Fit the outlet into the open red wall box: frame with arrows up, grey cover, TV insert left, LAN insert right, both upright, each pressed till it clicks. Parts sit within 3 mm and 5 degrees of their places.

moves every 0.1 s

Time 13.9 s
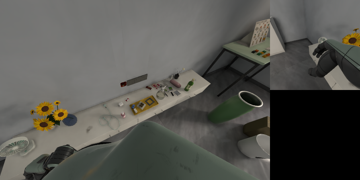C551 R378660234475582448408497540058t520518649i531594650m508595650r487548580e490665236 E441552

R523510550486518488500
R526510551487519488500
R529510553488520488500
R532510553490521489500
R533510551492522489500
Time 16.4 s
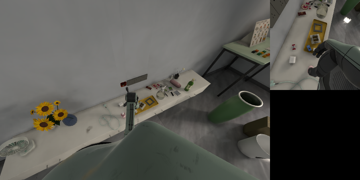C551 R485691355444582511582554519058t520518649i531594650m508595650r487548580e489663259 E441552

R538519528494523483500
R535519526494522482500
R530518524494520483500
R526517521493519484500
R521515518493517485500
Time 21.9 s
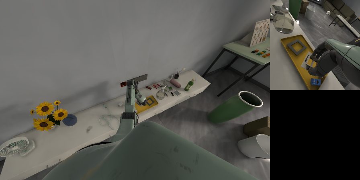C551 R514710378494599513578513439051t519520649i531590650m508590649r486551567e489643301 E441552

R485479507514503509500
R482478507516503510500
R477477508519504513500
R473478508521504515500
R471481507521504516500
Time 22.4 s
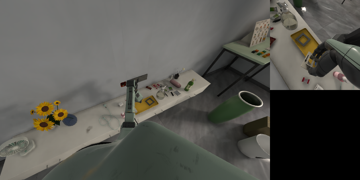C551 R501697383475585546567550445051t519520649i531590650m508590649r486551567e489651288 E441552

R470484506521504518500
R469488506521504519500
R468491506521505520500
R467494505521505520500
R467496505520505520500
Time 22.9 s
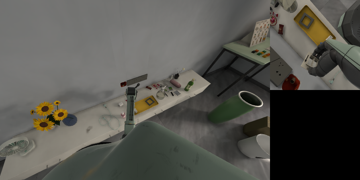C551 R484690388458552574541584464051t519520649i531590650m508591649r486551567e489659271 E441552

R466497505520505520500
R467497504519505520500
R471498503516505518500
R477498502513504514500
R484500501510502510500
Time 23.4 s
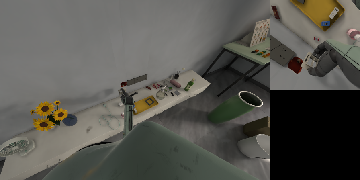C551 R467686391455509589507600493051t519520649i531590650m508591649r486551567e488664256 E441552

R490501501506501507500
R494501501503501504500
R497500500502501502500
R499500500
hold
hold
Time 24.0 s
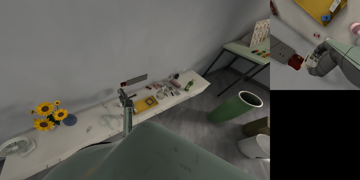C551 R464686391456502590501600498051t519520649i531590650m508591649r486551567e488664253 E441552

hold
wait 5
R508500511
R517499522499500500500
R520498529
R517499530499501499500
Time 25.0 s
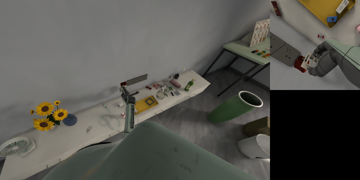C551 R469686397456503590501600497051t519520649i531590650m508591649r486551567e489662261 E441552

R506500527
R497500521
R494500513
R495500508
R496500505
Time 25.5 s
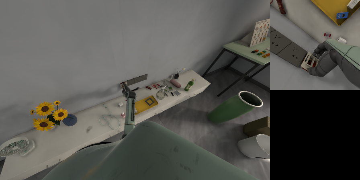C551 R470686409457504590502600497051t519520649i531590650m508591649r486551567e489659271 E441552

R497500504
R497500504
R497500504
R498499503
R498499503
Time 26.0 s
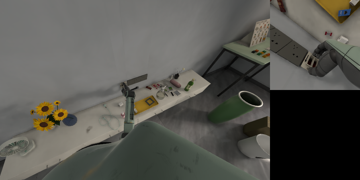C551 R469686412457504590502600497051t519520649i531590650m508591649r486551567e488659273 E441552

R498500503
R499500502
R499500502
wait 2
R500500501
R501500501499499500500
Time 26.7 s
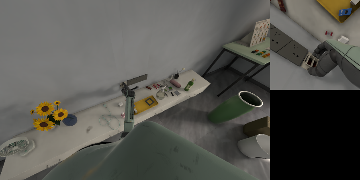C551 R469686412457504590502600497051t519520649i531590650m508591649r486551567e488658274 E441552

R502500502
R502500502500499500500
R502500502
hold
R500500503
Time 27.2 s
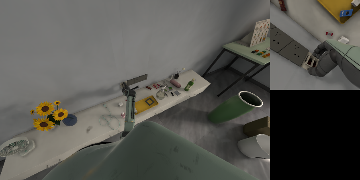C551 R470686413455504589502600496051t519520649i531590650m508591649r486551567e489658275 E441552

R500500502500501500500
R499500502
R498500503500501500500
R497500504
R496500506
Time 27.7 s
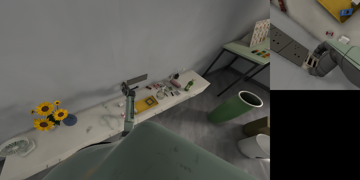C551 R469686414457504590502600496051t519520649i531590650m508590649r486551567e488658276 E441552

R496500507
R496500509
R495500510
R493500512
hold
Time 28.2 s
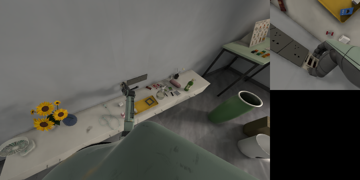C551 R469686414457503590501600497052t518519648i531589649m508590649r486551567e488658277 E441552

hold
R496499507t502509499
R498499503t501502501i500505501m500504501r501499503
R499499501t501489501i500516501m500516501r501499506
R499499500t501480500i500524500m500521501r501497511
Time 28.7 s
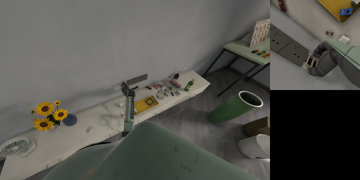C551 R469686413457504590501600497057t519519649i531595651m508595650r487550570e488658275 E441552

R500499500t500477500i500520500m500519500r500498509
R502498498t500480498i500510499r500499506
R507499487t500492499
R512500477499499498500t500500499
R518500477498494490500t500503501
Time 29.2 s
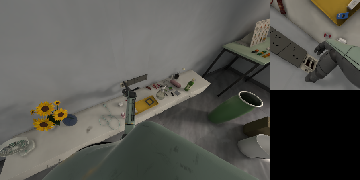C551 R472686408456505590503600496100t519495648i531614650m508614650r487548580e489660270 E441552

R524499483498488481500
R529500489497485477500
R532501493496485476500t500501500
R533501495496485475500
R532502495496485475500
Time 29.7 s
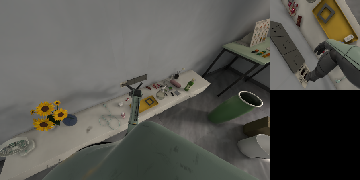C551 R487687401442532575544590496097t519498649i531614650m508614650r487548580e493659272 E441552

R533503495496485475500
R533504496495485476500
R533506496495485476500
R533508496494485476500
R533511495493485476500
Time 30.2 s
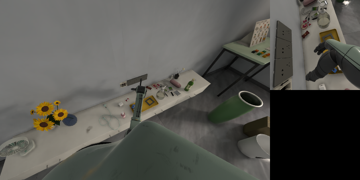C551 R505692397445564553579561508097t519498649i531614650m508614650r487548580e496656278 E441552

R533512495493484477500
R533515495493483477500
R533518495492484477500
R532522495492484478500
R532524495492483479500
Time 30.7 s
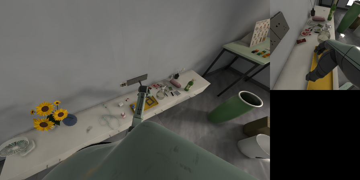C551 R524702393465589527592527530097t519498649i531614650m508614650r487548580e498655281 E441552

R532526495491483479500
R530527495491483479500
R526526495491484481500
R520523496493486484500
R514517498495490489500
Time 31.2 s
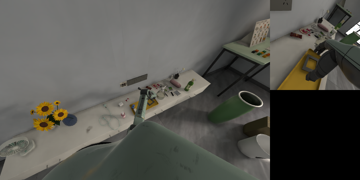C551 R540716390493600505583503555097t519498649i531614650m508614650r487548580e500653283 E441552

R508511499497493493500
R504506500498496496500
R502504499499498497500
R501501500
hold
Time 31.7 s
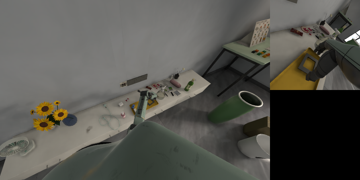C551 R543720389501600501579499561097t519498649i531614650m508614650r487548580e500653284 E441552

hold
R500500500
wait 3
R500506500
R500512501
R501514500
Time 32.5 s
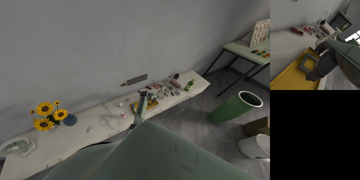C551 R543723390501600501579499561097t519498649i531614650m508614650r487548580e500653285 E441552

R501513500
R500511500
R500508500
R500506500
R500504500
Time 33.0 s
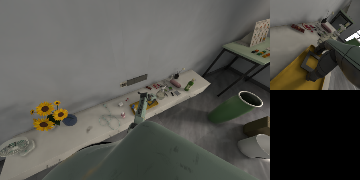C551 R543728389501600501579499561097t519498649i531614650m508614650r487548580e501652286 E441552

hold
hold
Rt500503500i500496500m500497500
Rt500505500i500494500m500495500
Ri500494500
Rt500505500i500494500m500495500
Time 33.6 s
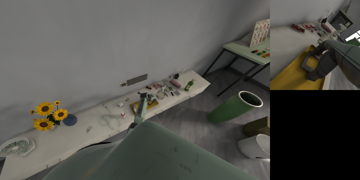C551 R543728390501600501579499561089t519501649i531608650m508610650r487548580e501652286 E441552

R500502500t500505500i500494500m500495500
Rt500506500i500494500m500495500
Ri500494500m500495500
Rt500501500i500499500m500495500
Rm500495500
Rt501504500i500498500m501500500
Rt501509501i499496500m500499500r500500498
Rr500500496
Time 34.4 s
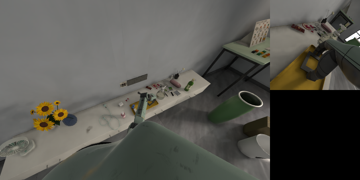C551 R543728390501600501579499561082t519502648i531603650m508604650r487548579e501652286 E441552

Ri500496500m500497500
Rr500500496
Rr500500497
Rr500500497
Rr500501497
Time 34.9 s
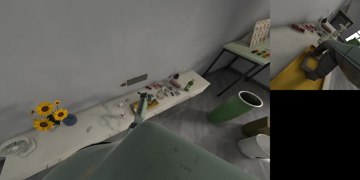C551 R543728390501600501579499561082t519503649i531603650m508604650r487549573e501652286 E441552

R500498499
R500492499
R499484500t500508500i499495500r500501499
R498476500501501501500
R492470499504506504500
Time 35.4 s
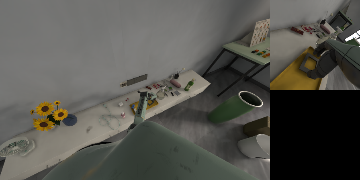C551 R543722390501600502579499561071t519510649i531599650m508602650r487550571e500653284 E441552

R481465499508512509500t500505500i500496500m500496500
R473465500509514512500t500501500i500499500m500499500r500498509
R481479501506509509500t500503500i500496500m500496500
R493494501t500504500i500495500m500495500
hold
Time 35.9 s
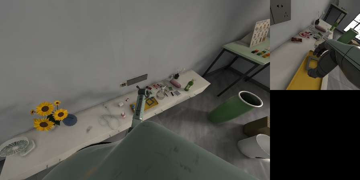C551 R534708390488598514588504547064t519513649i530595650m508598650r487548579e497655280 E441552

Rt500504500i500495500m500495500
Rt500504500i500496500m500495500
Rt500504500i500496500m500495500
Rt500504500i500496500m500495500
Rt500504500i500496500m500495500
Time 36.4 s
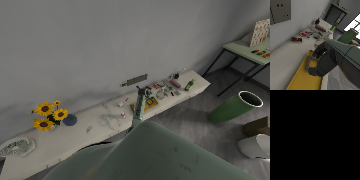C551 R534709390488598514588504547049t520520649i530587650m508589650r487548579e497655280 E441552

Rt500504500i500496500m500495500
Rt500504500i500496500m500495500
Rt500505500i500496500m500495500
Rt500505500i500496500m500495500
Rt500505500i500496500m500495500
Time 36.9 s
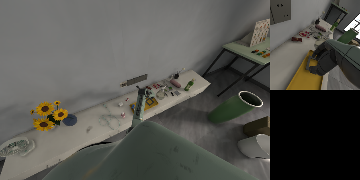C551 R534709390488598514588504547035t520527649i530581650m508581650r487548579e497655280 E441552

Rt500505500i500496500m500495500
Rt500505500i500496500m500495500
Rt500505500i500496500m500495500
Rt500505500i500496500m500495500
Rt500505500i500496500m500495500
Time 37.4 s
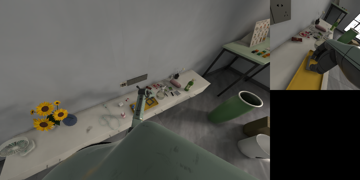C551 R534709390488598514588504547022t520533649i530575650m508574650r487548579e497655280 E441552

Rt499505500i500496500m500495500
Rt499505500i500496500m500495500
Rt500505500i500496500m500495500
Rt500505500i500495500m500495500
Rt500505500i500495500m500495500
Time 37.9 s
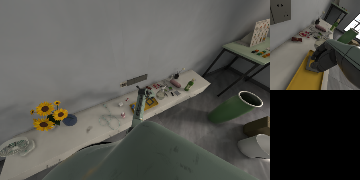C551 R534709390488598514588504547006t520542649i530568650m508565650r487548579e497655280 E441552

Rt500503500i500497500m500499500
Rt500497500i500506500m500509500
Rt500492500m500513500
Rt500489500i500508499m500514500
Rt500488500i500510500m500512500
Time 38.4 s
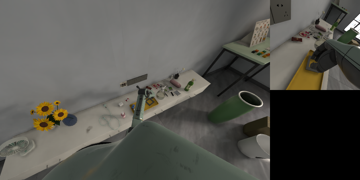C551 R534709390488598514588504547014t519539649i530572650m508573650r487548579e497655280 E441552

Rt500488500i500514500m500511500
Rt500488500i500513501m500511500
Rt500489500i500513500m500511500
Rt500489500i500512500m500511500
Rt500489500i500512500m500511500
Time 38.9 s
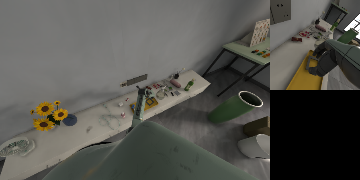C551 R534709390488598514588504547054t519520649i530592650m508593650r487548579e497655280 E441552

Rt500489500i500511500m500511500
Rt500494500i500505500m500506500
R505505500498497498500t500501500i500498500m500498500
R513513499496493494500t500500499i500499500m500499500
R516518499494491492500t500496500i500504500m500503500
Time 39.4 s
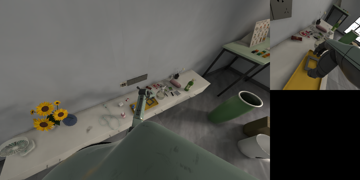C551 R536711390491599510586502551069t519512649i530600650m508600650r487548579e498655281 E441552

R516519499494490493500t500492500i500509500m500508500
R512516499495492494500t500490500i500511500m500510500
R508512498497495496500t500490500i500509500m500510500
R504507500498497498500m500506500
R503504500499498498500
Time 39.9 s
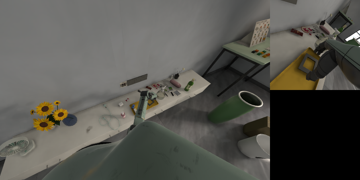C551 R543719389499600501579500562096t519499649i531613650m508614650r487548579e500653283 E441552

Ri500501500
R500501499
hold
hold
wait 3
R499506501
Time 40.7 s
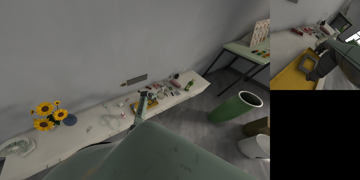C551 R543720389501600501578499562097t519497649i531614650m508614650r487548579e500654283 E441552

R499512501500499500500
R499514501
R500513500
R500510500
R500508500
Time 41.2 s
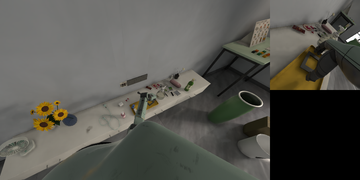C551 R543727389501600501578499563097t519498649i531614650m508614650r487548579e500653284 E441552

R500507500
R500505500
hold
Rm500501500
hold
Rt501501500
Ri500499500m500499500
Rt500505500i500496500m500495500
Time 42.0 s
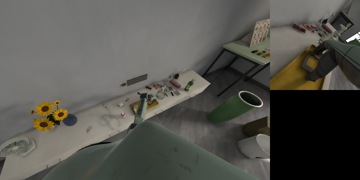C551 R543728389501600501578499563097t519498649i531613650m508614650r487548579e500653285 E441552

hold
Rt500505500i500496500m500495500
Rt500505500i500496500m500495500
Rt500505500i500496500m500495500
Rt500506500i500496500m500495500
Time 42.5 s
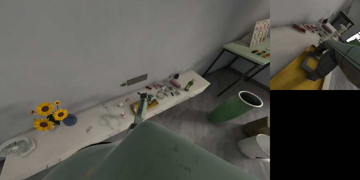C551 R543728389501600501578499563085t519503648i530607650m508606650r487548579e501652285 E441552

Rt500506500i500496500m500495500
Rt500501500i500495500m500499500
Rt500504500i500499500m500499500
Rt501508501i500499500m500498500r500500497
Rr500500496
Ri500497500m500497500
Rr500500497
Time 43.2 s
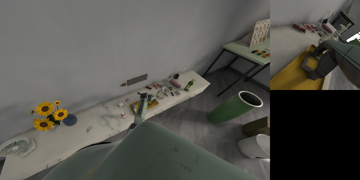C551 R543728389501600501578499563082t519504649i531605650m508605650r487548576e501652285 E441552

Rm500496500r500500497
hold
Rt500508500r500501497
hold
R500500499
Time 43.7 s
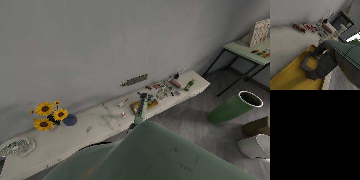C551 R543728389501600501578499563081t519505649i531605650m508605650r487549571e501652285 E441552

R500499499r500501499
R500498500
R500496500
R500495500
R500494500
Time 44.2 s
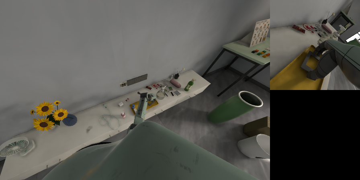C551 R543727389501600501578499563081t519505649i531605650m508605650r487550571e500653284 E441552

R500493500
R500493500
R500495500
R500498500
hold
hold
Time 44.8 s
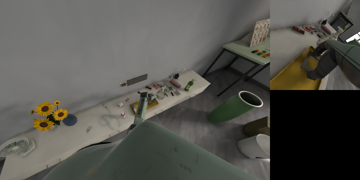C551 R543724389501600501578499563081t519505649i531605650m508605650r487550571e500653284 E441552

R500493500
R500485500
R498476500501502501500
R494471499503504503500
R483467500507510508500
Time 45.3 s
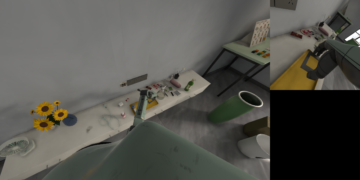C551 R541715389499600503580499561081t519505649i531605650m508605650r487550571e499654282 E441552

R473467500510515514500
R468471502510518517500
R467475504510518519500
R468480505510518521500
R469483505509518522500
